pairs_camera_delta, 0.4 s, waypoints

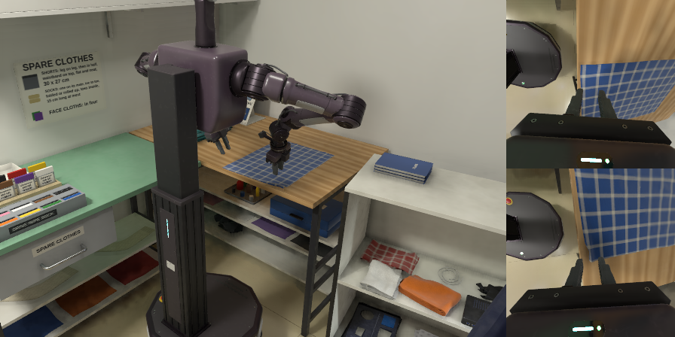R 105 4 1763, 3 71 70, 61 -57 55, 28. L -128 -88 1928, 33 80 50, 61 -59 53, 29. Base. Camera 1661, 2 -90 -43

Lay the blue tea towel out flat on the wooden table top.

R: position x=-25 y=+8 z=+49 rotation rx=-15.6 ry=+3.5 rz=-3.3 grip=-17 | L: position x=+0 y=+0 z=+2 rotation rx=-0.1 ry=+0.0 rz=+0.0 | base forward=+0 left=+0 turn_left=+0.0
